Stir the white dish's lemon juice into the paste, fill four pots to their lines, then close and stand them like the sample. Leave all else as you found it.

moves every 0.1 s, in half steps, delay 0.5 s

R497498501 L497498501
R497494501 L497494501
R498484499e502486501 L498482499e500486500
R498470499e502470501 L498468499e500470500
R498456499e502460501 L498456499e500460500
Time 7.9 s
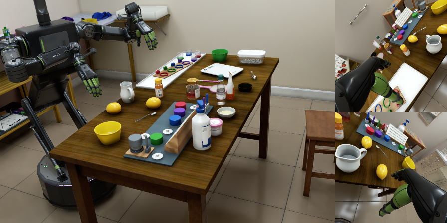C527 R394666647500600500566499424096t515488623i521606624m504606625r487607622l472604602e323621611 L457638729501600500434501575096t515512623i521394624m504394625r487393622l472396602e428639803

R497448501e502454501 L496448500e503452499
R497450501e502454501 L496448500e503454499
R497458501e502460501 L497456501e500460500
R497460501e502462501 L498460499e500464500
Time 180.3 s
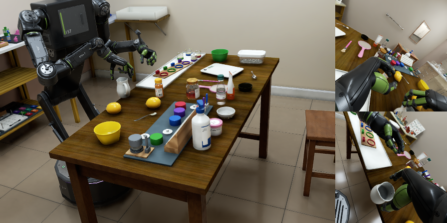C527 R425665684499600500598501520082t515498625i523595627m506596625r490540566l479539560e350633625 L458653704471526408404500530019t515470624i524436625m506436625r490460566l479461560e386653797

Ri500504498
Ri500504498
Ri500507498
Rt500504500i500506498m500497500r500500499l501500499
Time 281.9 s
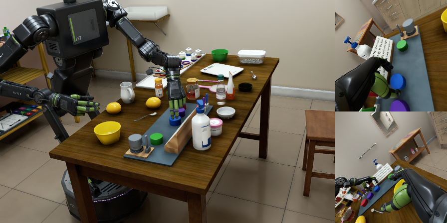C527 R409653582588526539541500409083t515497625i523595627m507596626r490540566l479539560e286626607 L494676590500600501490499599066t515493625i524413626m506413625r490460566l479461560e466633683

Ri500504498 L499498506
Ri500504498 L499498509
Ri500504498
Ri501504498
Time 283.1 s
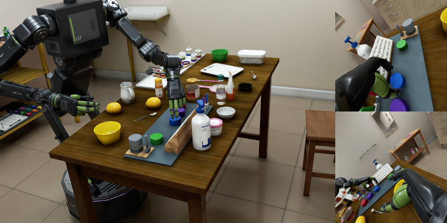C527 R409653582588526539541500409083t515497625i524595627m507596626r490540566l479539560e286626607 L494676590500600501490500599066t515493625i524413626m506413625r490460566l479461560e466634684

Ri501504498
Ri501504498 L502502501t500497500i500501500m500501500
Ri500504498 L504512500t500493500i499503500m500504500r500500499l500500499
Ri500504498 L504520500t500498500i500501500m500501500r499500500l501500500
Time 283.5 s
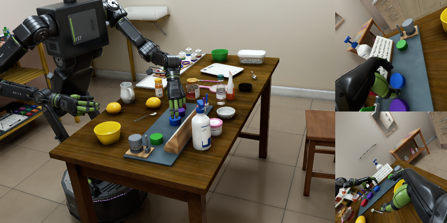C527 R409653582588526539541500409084t515497625i523595627m507596626r490540566l479539560e286626607 L494676590500600500490500599066t515493625i524413626m506413625r490460566l479461560e466634684

Ri500504498 L503526502t500502500r500500501
Ri500504498 L502528501r500500501
Ri501504498 L501524503
Ri501504498 L499516502
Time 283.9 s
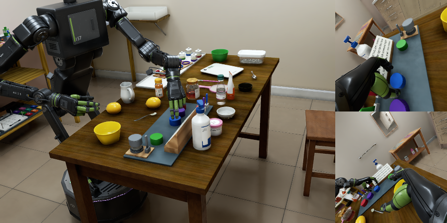C527 R409653582588526539541500409084t515497625i524595627m507596626r490540566l479539560e286626607 L494676590500600501490500599065t515493625i524413626m506413625r490460566l479461560e466634684

Ri501505498
Ri500505498 L499500502
Ri500505498
Ri500504498
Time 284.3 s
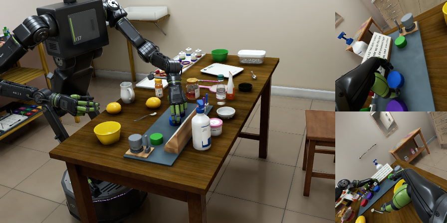C527 R409653582588526539541500409083t515497625i523595627m507596626r490540566l479539560e286626607 L495683590500600501490499599063t515492625i524414626m506414625r490460566l479461560e464634683

Ri500504498 Lt500496500i500504500m500505500
Ri500504498
Ri500504498 Lt500496500i500505500m500505500
Ri501504498 Lt500496500i500505500m500505500
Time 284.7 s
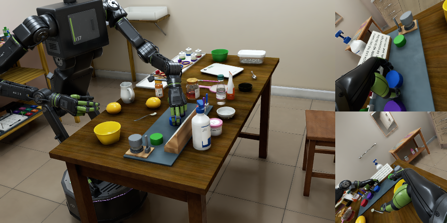C527 R409653582588526539541500409084t515497625i524595627m507596626r490540566l479539560e286626607 L495685590500600501490499599063t515492625i524414626m506414625r490460566l479461560e464634683

Ri501504498 Lt500496500i500505500m500505500
Ri501504498 Lt500496500i500505500m500505500
Ri500504498 Lt500501500i500506500m500501500
Ri500504498 Lt499500500i500501500
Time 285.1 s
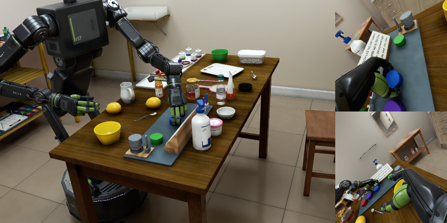C527 R409653582588526539541500409083t515497625i523595627m507596626r490540566l479539560e286626607 L495685590500600501490500599056t515489625i524418626m506418625r490460566l479461560e464634683

Ri500505498 Lt500487498i499505499m500506498r500500499l500500499
Ri500505498 Lt502472495i498510498m500512497r500500497l500500497
Ri501505498 Lt503464490i498516496m499516495
Ri501504498 Lt503466491i498517496r500500497l500500497
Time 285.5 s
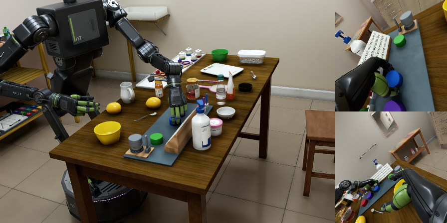C527 R409653582588526539541500409083t515497625i524595627m507596626r490540566l479539560e286626607 L495685590500600501490500599049t515487625i524423626m506423626r490460566l479461560e464634683

Ri501504498 Lt503465491i498519496m500519495r500500497
Ri500504498 Lr500500497l501499498
Ri500504498 Lt503465490r500500497l501499498
Ri500504498
